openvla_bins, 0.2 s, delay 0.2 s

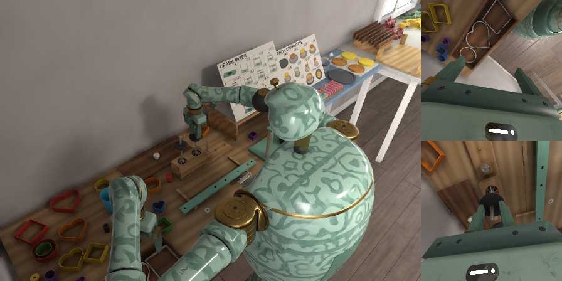R -69 -31 1477, 0 76 65, 61 52 -60, 32. L -203 287 937, 0 77 64, 95 20 -23, 110. Base. Camera 1943, 0 -76 -65

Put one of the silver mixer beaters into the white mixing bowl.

128 128 128 128 128 128 0 128 128 128 128 128 128 255 128 128 128
